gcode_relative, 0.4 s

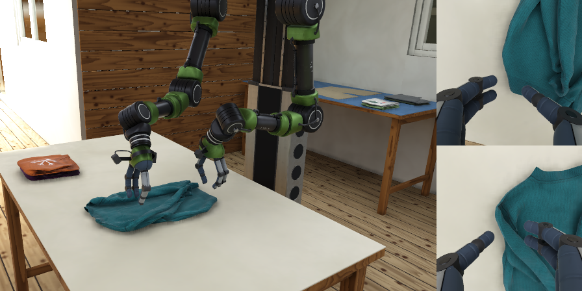R 619 98 101, 14 0 -99, -15 -99 -2, 42, tips 0 -30 145, 12 29 146, -12 29 146. L 361 133 94, 0 1 -100, 17 -99 -1, 35, tips 0 26 145, 12 -26 146, -12 -25 146. Base. Camera 1194 1069 609, -65 -70 -30, -74 67 3

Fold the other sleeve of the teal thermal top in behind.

T1 G91 G1 X0.6 Y4.6 Z-0.7
T2 G91 G1 X0.2 Y3.2 Z-1.9 A-0.1 B0.1 C-0.5 S34.7
